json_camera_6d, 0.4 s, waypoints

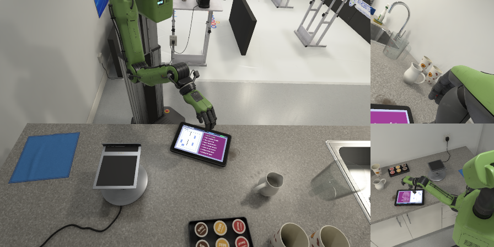R 82 -2 767, 18 81 56, 59 36 -72, 44, tips 15 17 124, 21 76 125, 4 76 125, -12 77 122. Camera 1674, 5 -61 -79
{"arm": {"position": [0.082, -0.002, 0.767], "rotation": [0.785, -0.458, 0.417, 0.594, 0.362, -0.719], "gripper": 0.044, "thumb": [0.015, 0.017, 0.124], "index": [0.021, 0.076, 0.125], "middle": [0.004, 0.076, 0.125], "ring": [-0.012, 0.077, 0.122]}}

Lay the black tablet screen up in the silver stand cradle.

{"arm": {"position": [0.077, 0.126, 0.766], "rotation": [0.833, -0.396, 0.385, 0.530, 0.376, -0.760], "gripper": 0.044, "thumb": [0.015, 0.017, 0.124], "index": [0.021, 0.076, 0.125], "middle": [0.004, 0.077, 0.125], "ring": [-0.012, 0.077, 0.122]}}
